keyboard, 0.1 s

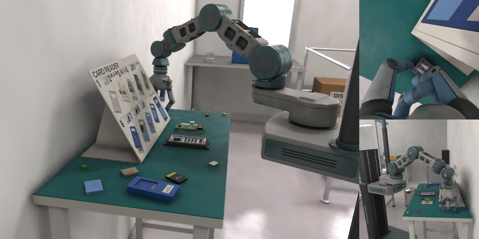R -80 410 1353, -4 100 -7, -94 -1 34, 49, tips 0 -30 158, -10 0 139, 0 38 159, 23 0 98. Base. Camera 429, 1 32 95, 100 -3 0

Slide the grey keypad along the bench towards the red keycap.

> x5
